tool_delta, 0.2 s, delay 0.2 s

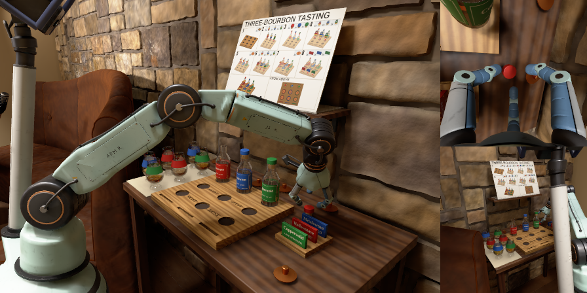R 269 424 840, 10 89 44, 95 -22 22, 49, tips 0 -32 146, 28 16 146, -28 17 147. Base. Camera 486, 0 29 96, 100 1 0

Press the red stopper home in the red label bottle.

R500500505500500500500i500500500m500500500
